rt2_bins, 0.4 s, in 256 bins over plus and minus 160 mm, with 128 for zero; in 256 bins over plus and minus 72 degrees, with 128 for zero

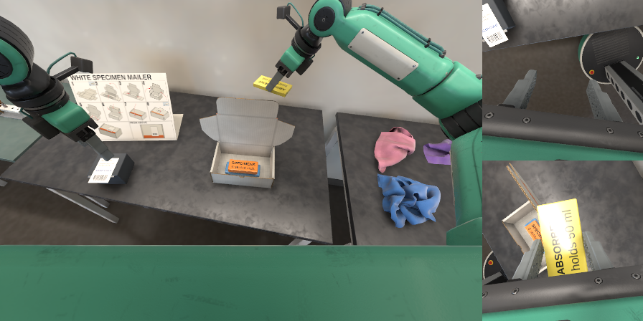R 649 -102 1170, 23 39 -89, 85 -52 -1, 55. L 388 330 1172, 0 0 -100, -51 -86 0, 71. Base. Head 0 55. Camera 128 1 1497, 57 0 -82, 0 -100 0

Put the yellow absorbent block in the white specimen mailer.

0 130 127 126 128 128 128 135 130 127 128 128 128 128 91 120 140 128 128 128
